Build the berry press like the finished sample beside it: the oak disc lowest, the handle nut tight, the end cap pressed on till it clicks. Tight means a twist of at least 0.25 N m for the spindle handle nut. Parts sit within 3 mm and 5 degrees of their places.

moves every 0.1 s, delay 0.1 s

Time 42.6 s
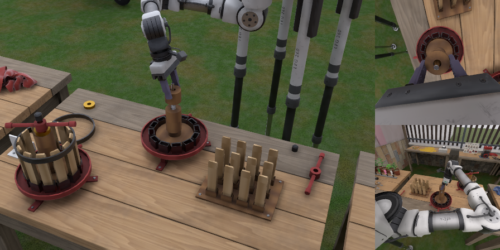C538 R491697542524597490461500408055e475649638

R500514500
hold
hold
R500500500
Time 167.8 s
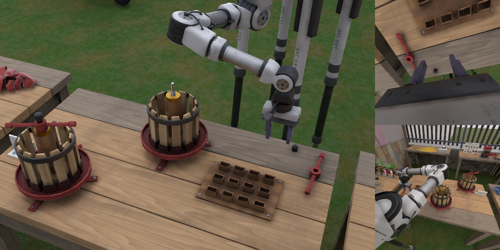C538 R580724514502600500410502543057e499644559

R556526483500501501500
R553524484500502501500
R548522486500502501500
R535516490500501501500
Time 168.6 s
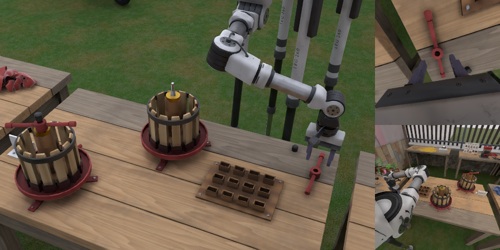C538 R611738505499600501411499546057e530655537

hold
hold
R500507499
R500516499
R499526500
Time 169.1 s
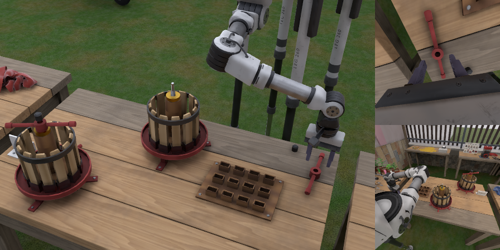C538 R611740505500600500411499546057e530655537

R499530500
R499527500
R500520500
R500511500
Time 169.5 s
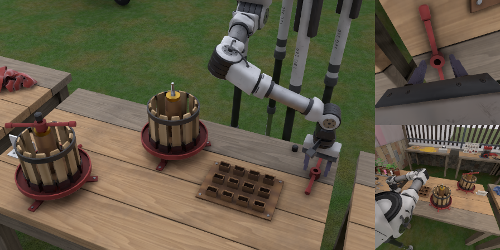C538 R610751505500600501411499546057e531661536

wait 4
R500500500500500500460
R500500500500500500460
R500500500500500500460
hold
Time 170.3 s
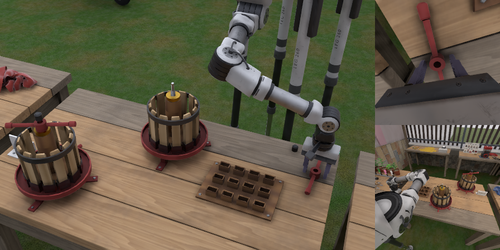C538 R610753505500600501411500546057e532663536

R500500500500500500460
R500500500500500500460
hold
hold
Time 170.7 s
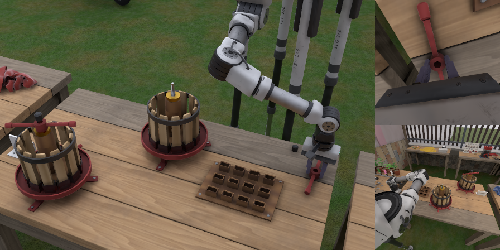C538 R610753505500600500411500546034e532663536

R500495500
R500488500
R496474501500499500500
R488459503500497500500
R474452507500493500500e469476514
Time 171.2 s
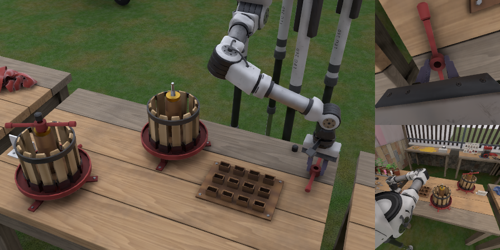C538 R610748505500600501411499545034e531660537

R459456513500489500500e458477522
R448464517501486500500e451476530
R443467518501485500500
R442468518500485500500
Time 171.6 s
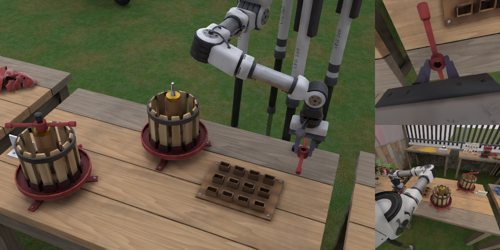C538 R595731510500600500405500532034e515650545

R443468518500485500500
R443469519500485500500
R443469518501484501500
R442468518500484501500
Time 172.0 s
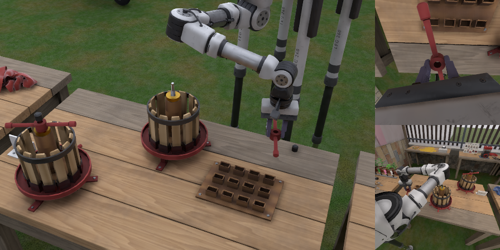C538 R571718517500600500401500511034e496641563

R443468518500485500500
R443468518500485500500
R443468518501485500500
R443468518501485500500
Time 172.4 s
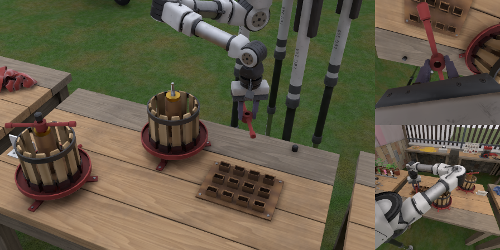C538 R545703525500600500401500486034e481634592

R442468517500485500500
R442469517500485501500e489503549
R443469518500485501500e493503545
R443468517500485500500
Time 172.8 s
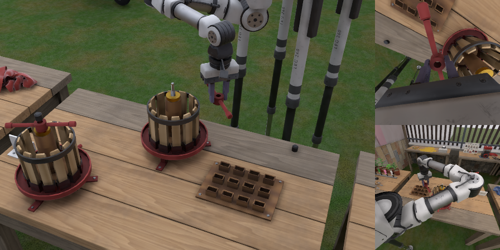C538 R524692532500600501405500467034e477634608

R443468517500485500500
R445471517500485500500
R449477516501486501500
R461489512501490501500
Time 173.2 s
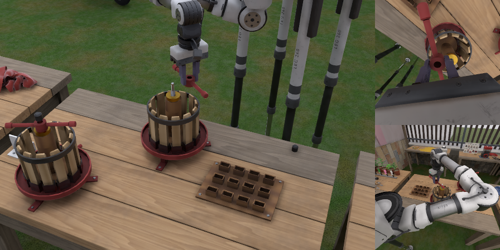C538 R501680539500600500415500448034e476635624

R478504506500494500500
R491511502
hold
hold
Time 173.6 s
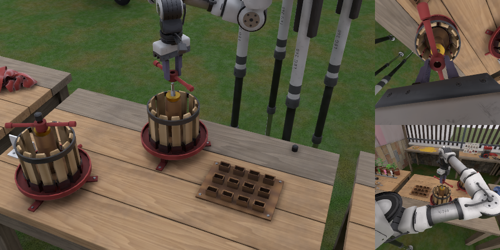C538 R490679542500600501421501439034e475638629

hold
hold
hold
R501503500
R501507501
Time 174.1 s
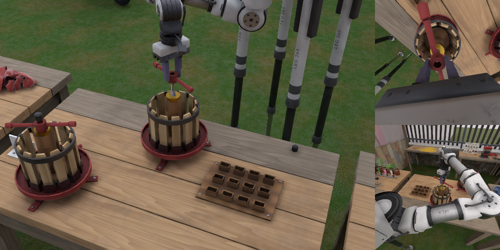C538 R490680542500600501420500439034e475638629

R500512501
R500514501
R500516500
R500515500
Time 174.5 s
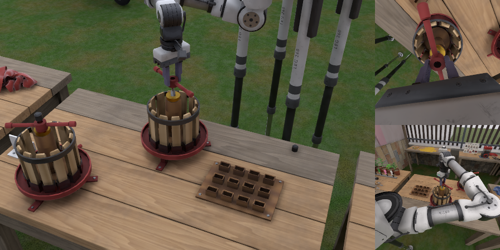C538 R491685542500600501420501439034e475640630

R500511500
R500507501
R500504500
R500503500
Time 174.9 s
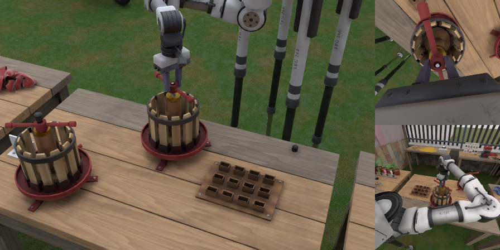C538 R490690542500600501420501439034e474642630

R500502500
hold
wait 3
R500501499500504501500
R500501499500510501500
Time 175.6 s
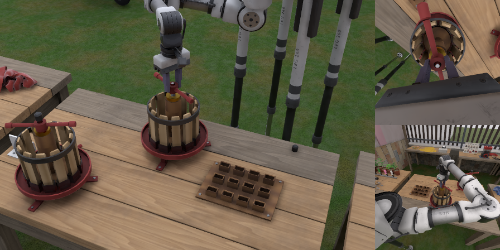C538 R490690543500600501420501439034e474643630

R500501499500519501500
R500501499500527501500
R500501499500536501500
R500501499500542501500
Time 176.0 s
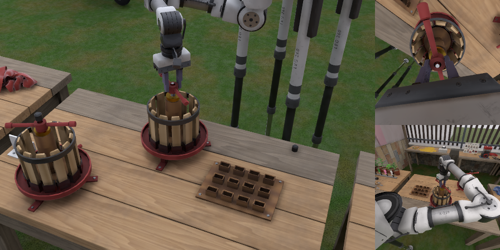C538 R490690543500600501408500460034e475641630

R500500499500545501500
R500500499500546501500
R500500499500547501500
R500500499500546501500e503489499
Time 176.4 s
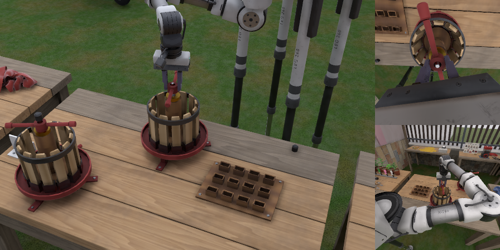C538 R490690543500600501402500521034e476636631

R500500499500540501500
R500499499500533501500
R500499499500523501500
R500499499500515501500
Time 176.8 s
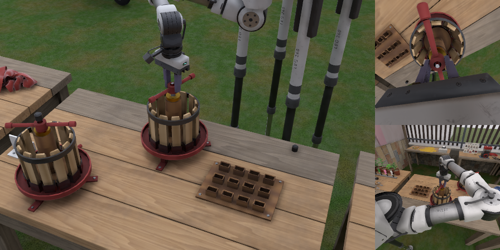C538 R490690543500600501429500571034e477632631

hold
R500499499500503501500
hold
hold
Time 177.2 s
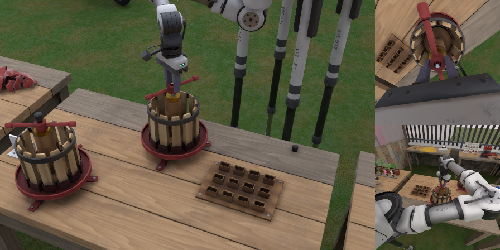C538 R490690543500600501439500579034e477631631

hold
R500500499500500501511
hold
hold
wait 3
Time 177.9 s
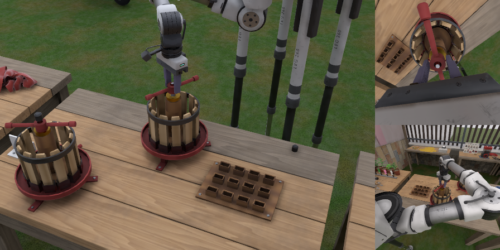C538 R490690542500600501439499580045e477631631

R500496500
R500489500
R500484500
R500483500
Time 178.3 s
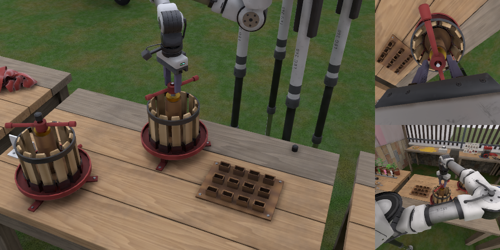C538 R490689542499600501439499580045e478630631

R500486500
hold
R500498500
hold
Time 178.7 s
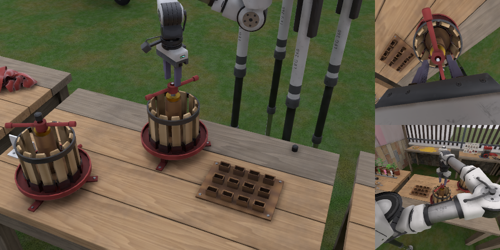C538 R490683542499600501439499580045e479627631

hold
hold
R501500508500500500460
R503500517500500500460
R505502526500500500460
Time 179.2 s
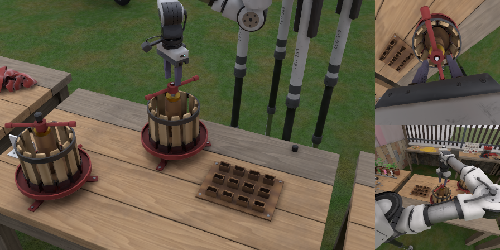C538 R491683544499600501439499580045e479627632

R506505528500500500460
R506513521
R507520509
R512519498
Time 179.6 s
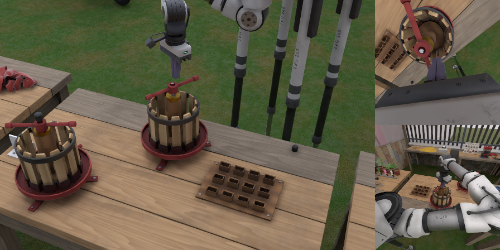C538 R493687554499600501440499580000e480628642

R517511490
R520504482
R518502474
R511501463
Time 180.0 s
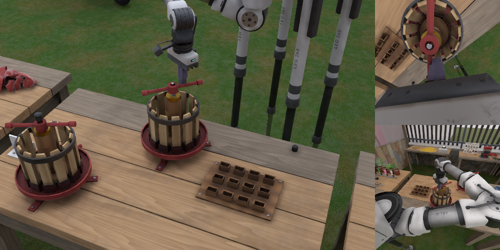C538 R500691549499600501440499580000e479629638

R498500458e495503458
R481500461e495508466
R466501471
R457501488
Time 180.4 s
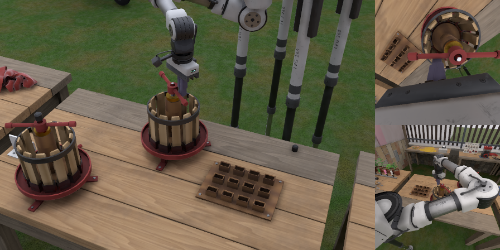C538 R497691533499600501439499580000e477630622

R456501507
R463500526
R475500538
R494500544
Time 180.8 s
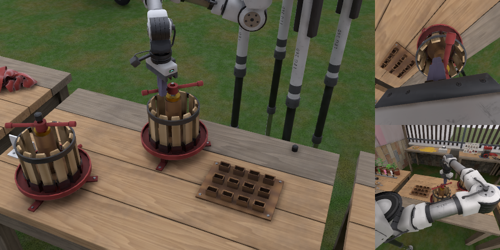C538 R481691538500600501440499580000e476632625

R513500542
R530500532
R540501519
R544501499
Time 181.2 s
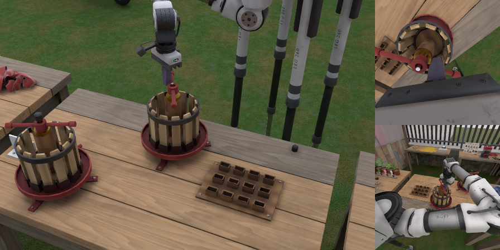C538 R487692553499600500440499580000e479631641

R540501481
R528501465
R513501457
R492501456
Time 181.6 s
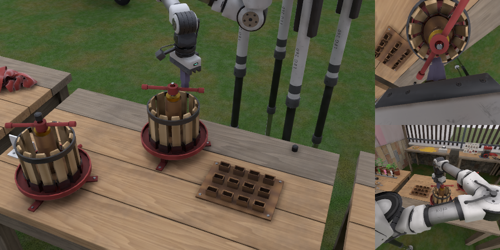C538 R501692544499600501439499580000e478628633

R475501463
R462501478
R456500495
R458500516e498509521
